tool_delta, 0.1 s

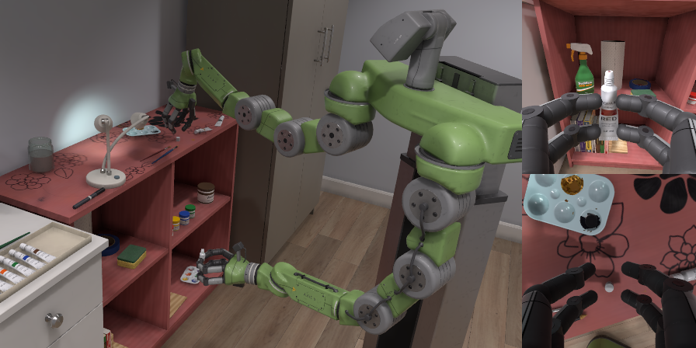R -236 682 1878, -22 96 19, 66 1 75, 28, tips 18 -22 147, 18 22 147, -18 22 147, -18 -22 147. L -92 911 1381, -93 11 36, 37 0 93, 12, tips 18 14 130, 18 -14 130, -18 -16 130, -18 16 130. Camera 1534, 4 41 91, 100 -9 0

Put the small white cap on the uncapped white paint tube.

R501498502500501500499t500500500i500499500m500500500r500500500 L501500501499500500488t500497498i500505498m500508496r500491495
